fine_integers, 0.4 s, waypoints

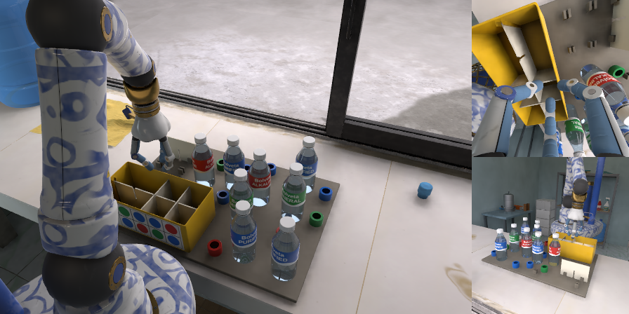R 368 249 154, -2 -5 -100, 88 -48 1, 28, tips 0 -22 147, 19 11 147, -19 11 146. Base. Camera -18 -388 748, 56 54 -63, 67 -74 -3
36780,24950,15394,26720,15861,-615,2834,0,-2216,14658,1900,1089,14663,-1946,1120,14649,0,0,0

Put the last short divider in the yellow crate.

42303,28159,16135,29554,9765,-478,2859,0,-2154,14671,1909,1106,14659,-2006,1117,14657,1,5,1
